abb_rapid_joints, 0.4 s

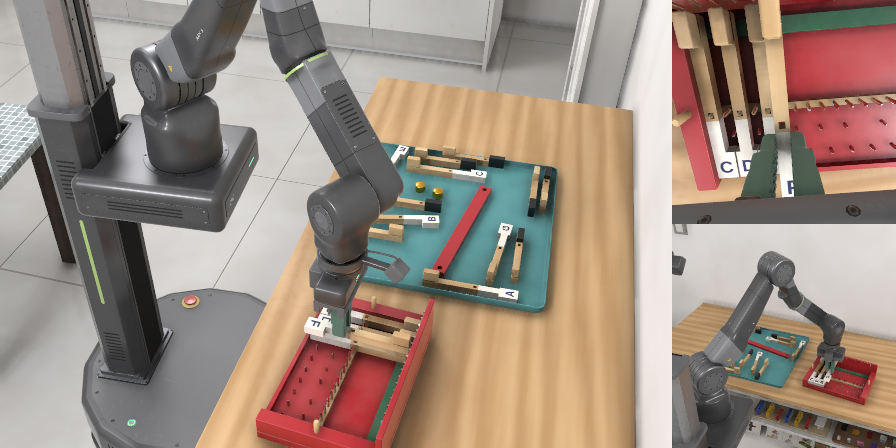R joints 37 51 82 0 46 -29, 445 -374 84, 0 0 -100, -14 -99 0, 11. Torso joints 483. Base. Camera 610 -1197 965, -16 76 -63, 98 20 -1
MoveAbsJ [37.1,51.1,82.4,-0.1,46.2,-28.9], vmax, fine, tool0;
g_MoveTo 11.1;
Set_torso [483.2];
Set_base [0.0,0.0,0.0];

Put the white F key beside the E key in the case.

MoveAbsJ [37.1,53.0,82.6,-0.1,44.1,-28.8], vmax, fine, tool0;
g_MoveTo 0.0;
Set_base [0.0,-0.2,0.0];
